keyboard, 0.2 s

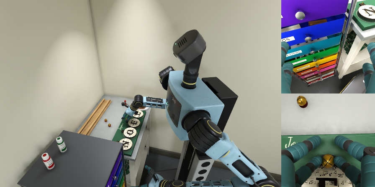R -118 873 927, -48 87 13, 26 0 97, 19, tips 19 -18 131, 19 17 131, -19 17 131, -19 -17 131. L 7 826 416, -71 52 48, 57 1 82, 112, tips 19 66 131, 19 -66 131, -19 -66 131, -19 66 131. Base. Camera 939, 0 57 82, 100 0 0

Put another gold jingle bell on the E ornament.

R> z14 thumb 0 -1 0 index 0 2 0 middle 0 4 0 ring 0 -3 0
